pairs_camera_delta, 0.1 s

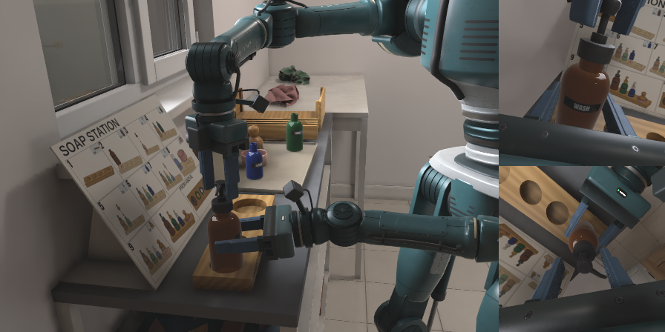R -50 36 767, 5 94 34, 66 23 -71, 54. L -43 125 798, -98 13 14, 8 -36 93, 58. Base. Camera 1315, -5 -94 -35

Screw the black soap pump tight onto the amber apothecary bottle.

R: position x=+2 y=+25 z=+9 rotation rx=-0.1 ry=-9.3 rz=-3.1 grip=-40 | L: position x=+0 y=+0 z=+0 rotation rx=-0.1 ry=+0.0 rz=-0.1 grip=-10
